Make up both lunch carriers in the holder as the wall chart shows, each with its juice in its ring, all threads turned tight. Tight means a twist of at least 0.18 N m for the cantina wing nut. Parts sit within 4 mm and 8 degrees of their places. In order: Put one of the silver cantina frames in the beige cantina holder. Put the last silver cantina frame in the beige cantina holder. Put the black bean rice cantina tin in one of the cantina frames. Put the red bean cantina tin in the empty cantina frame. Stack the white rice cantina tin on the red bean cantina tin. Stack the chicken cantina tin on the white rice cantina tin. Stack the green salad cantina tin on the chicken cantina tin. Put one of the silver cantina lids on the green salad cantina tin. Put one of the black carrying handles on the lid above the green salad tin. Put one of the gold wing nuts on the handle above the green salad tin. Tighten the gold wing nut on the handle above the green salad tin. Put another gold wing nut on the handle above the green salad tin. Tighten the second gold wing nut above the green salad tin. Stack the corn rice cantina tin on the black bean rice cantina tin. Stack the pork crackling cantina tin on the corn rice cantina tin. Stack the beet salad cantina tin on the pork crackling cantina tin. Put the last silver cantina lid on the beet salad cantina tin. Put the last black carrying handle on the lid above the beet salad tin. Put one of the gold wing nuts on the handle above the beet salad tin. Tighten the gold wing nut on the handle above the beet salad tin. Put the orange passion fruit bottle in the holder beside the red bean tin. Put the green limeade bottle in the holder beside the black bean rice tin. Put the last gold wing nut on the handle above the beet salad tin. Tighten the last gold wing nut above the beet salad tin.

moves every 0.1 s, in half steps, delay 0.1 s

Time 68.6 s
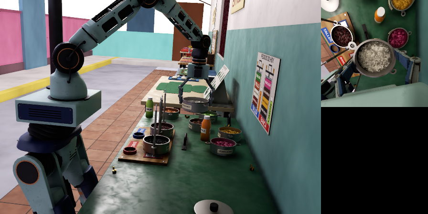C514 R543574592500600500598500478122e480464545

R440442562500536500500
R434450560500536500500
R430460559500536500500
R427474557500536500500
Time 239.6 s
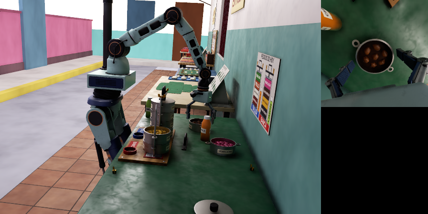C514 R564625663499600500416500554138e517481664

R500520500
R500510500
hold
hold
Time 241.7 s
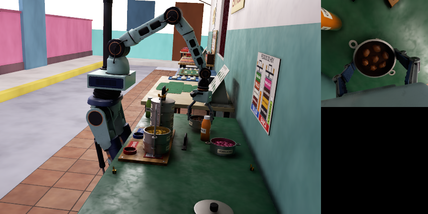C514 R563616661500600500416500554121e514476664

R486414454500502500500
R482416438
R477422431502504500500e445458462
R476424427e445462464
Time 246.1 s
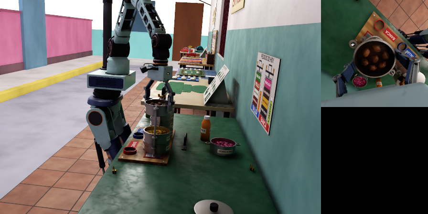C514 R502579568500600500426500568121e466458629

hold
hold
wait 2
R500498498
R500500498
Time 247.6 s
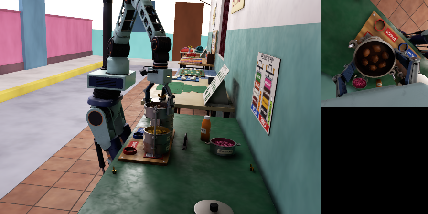C514 R502582568500600500426500568121e467460628

R500540502
R500556502
R500560500
R500550500
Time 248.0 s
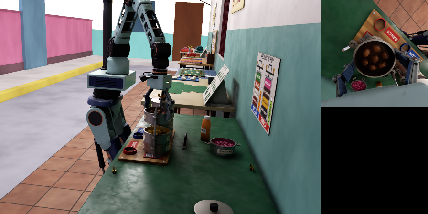C514 R502592568500600501426500568121e470465623

R500536500
R500522502
R500514502
R500508502
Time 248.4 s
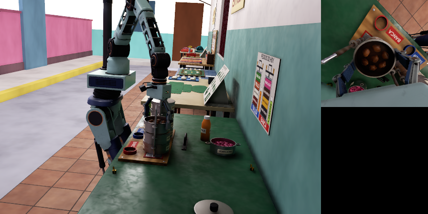C514 R502600568500600500426500568121e471468621

hold
hold
R498504500500500500517
hold
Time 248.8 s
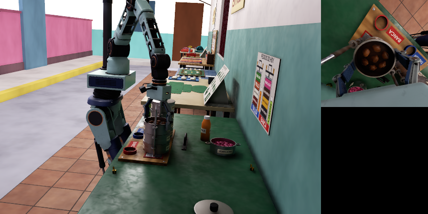C514 R502600568500600500426500568122e471468621

hold
hold
hold
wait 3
R502484500e491490504
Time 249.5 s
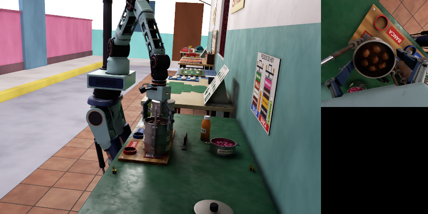C514 R501601568500600500426500568138e471468621

R502468500e487482511
R500460500
R498462500
R498472500
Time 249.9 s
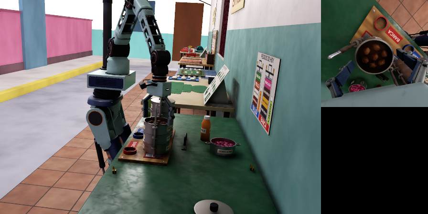C514 R502594568500600500426500568138e469464624

R500482500
R500492500
hold
hold
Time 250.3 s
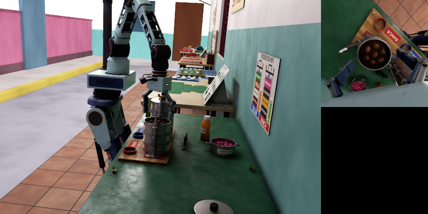C514 R501591568500600500426500568138e469463625

hold
B500499500
B500497500
B499494500
B499491500
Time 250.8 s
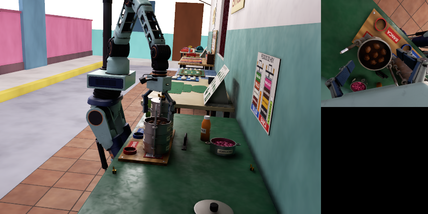C514 R501591567500600500426500568138e468463623

B499488500
B499486500
B499484500
B498482500
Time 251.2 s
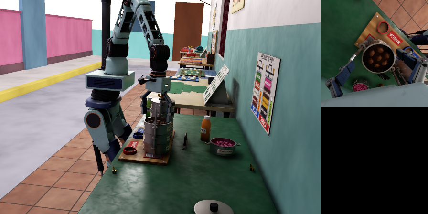C514 R500591561500600500426500568138e467463618

B498479500
B498476500
R500500498 B498475500
B498473500
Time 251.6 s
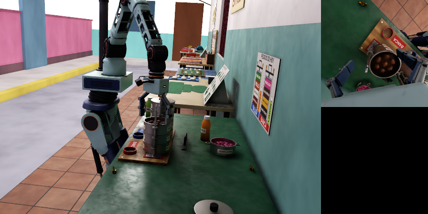C514 R498591551500600500426500568138e465463608

B497471500
R500500500 B497469500
B497468500
B497467500
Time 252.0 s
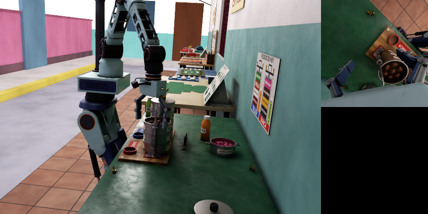C514 R495591538500600500426500568138e462463595

B497465500
B497463500
B497463500
B497462500
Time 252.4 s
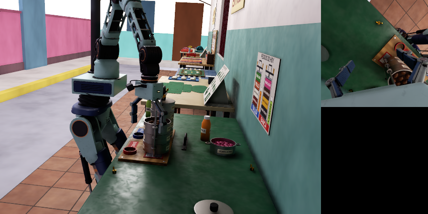C514 R491591522500600500426500568138e458463579

B497461500
B497461500
B496460500
B496460501
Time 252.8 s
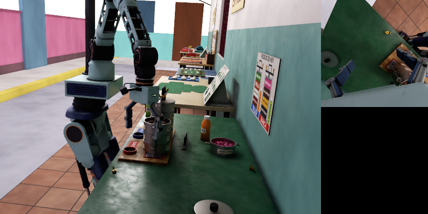C514 R488591506500600500426500568138e455463562

B497460501
B497461500
B497461500
B496461500
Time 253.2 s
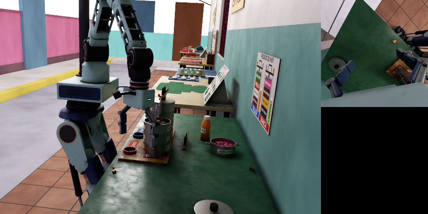C514 R484591489500600500426500567138e451463545

B496462500
B497463500
B497463500
B497464500
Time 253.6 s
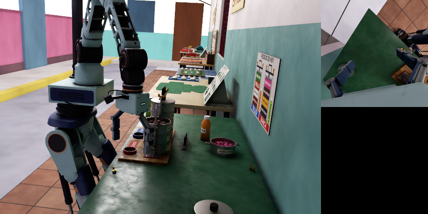C514 R481591472500600500426500567138e448463529

B497466500
B497468500
B497469500
B498471500
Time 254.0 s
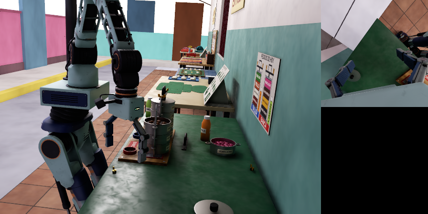C514 R478591458500600500426500567138e445463515

B498473500
B498475500
B498476500
B498478500
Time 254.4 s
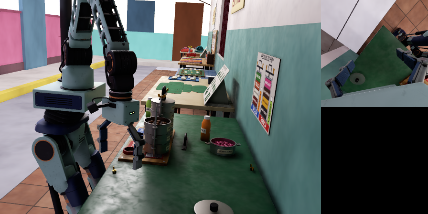C514 R475591446500600500426500567138e442463504

B498481500
B498484500
B499486500
B499488500
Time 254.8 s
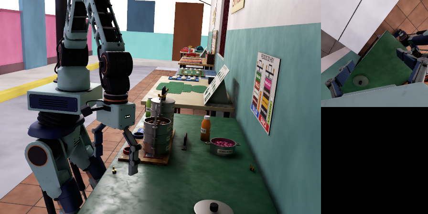C514 R474591440500600500426500567138e441463497

B499491500
B499493500
B500496500
hold
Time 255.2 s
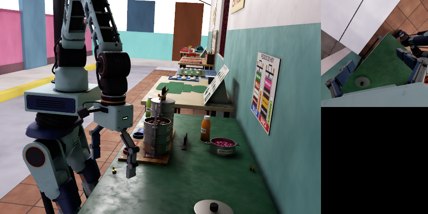C514 R473591437500600500426500567138e440463494

hold
hold
hold
R516504520500494500500
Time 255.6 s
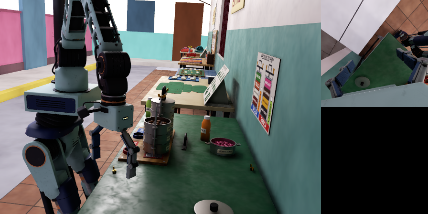C514 R473591437500600500426500567138e440463494

R533508545500486500500
R548510567500478500500
R558512577500472500500
R564514587500470500500
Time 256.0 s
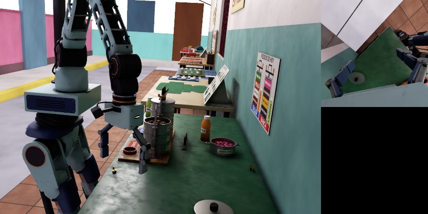C514 R482593450500600500417500556138e444461498

R566514588500470500500
R564514587500470500500
R562516587500470500500e530500521
R562516587500472500500
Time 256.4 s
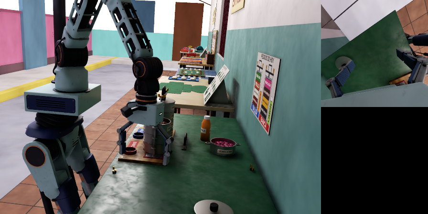C514 R497596469500600500406500535138e452460505

R562514587502472500500
R564514585502470499500
R564514585500470498500
R564514587500472500500
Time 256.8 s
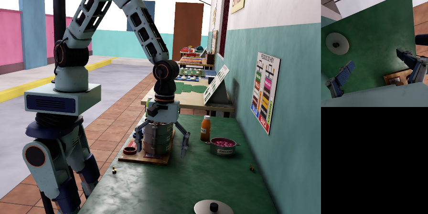C514 R512600490500600500401500511138e460462511

R564514587500472500500
R562516585500470498500
R562516587500470498500
R562514585500470500500e540524524
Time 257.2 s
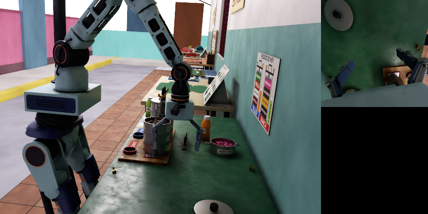C514 R524603506500600500400500491138e470465518

R564514587502470500500e540528524
R564516585502472499500e542530531
R562516585500472498500e541530534
R564514587500470498500e543532535
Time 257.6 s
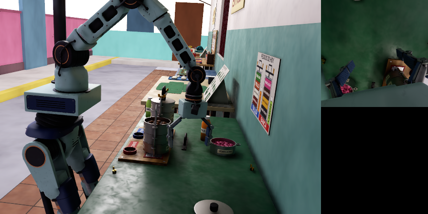C514 R540606528500600500406500467138e479472525

R564514587500470498500e543536537
R564516585500472498500e541540536
R564516587500472500500e540546538
R564514585500470498500
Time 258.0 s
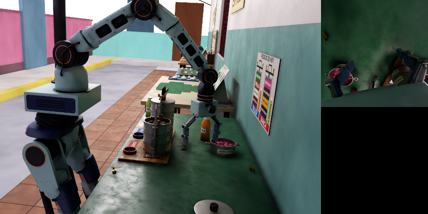C514 R554610547499600500415499447138e489481533

R564516585500470498500
R562516587500470498500
R564516587500470498500
R562514585500472498500
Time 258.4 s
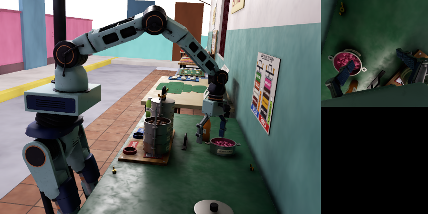C514 R566613563499600500428499431138e497494544

R562514585500472498500
R556514575500474498500
R547512561500480498500
R533508541500486498500
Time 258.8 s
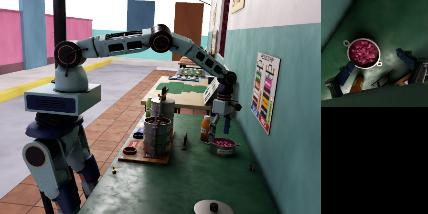C514 R578615579499600500442499418138e502511556

R521506525500492498500
R509502513500496498500
hold
R502500500500500498500
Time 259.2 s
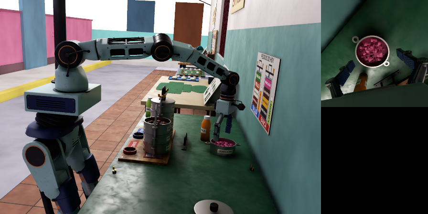C514 R581616583499600500446500416138e502516559

hold
R500500498
hold
hold
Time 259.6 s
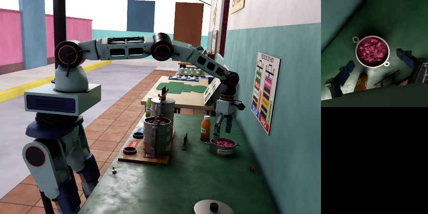C514 R581616583500600500446500416138e502515559

hold
R508516500
R513534499
R510544500500502500500
R506538501
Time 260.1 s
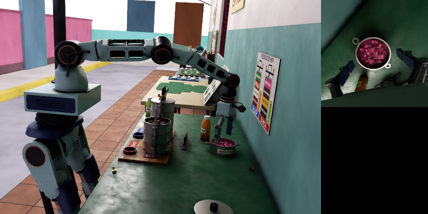C514 R582621583499600500445500416138e503523561

R502530500
R502522500
R502510500
R500504500
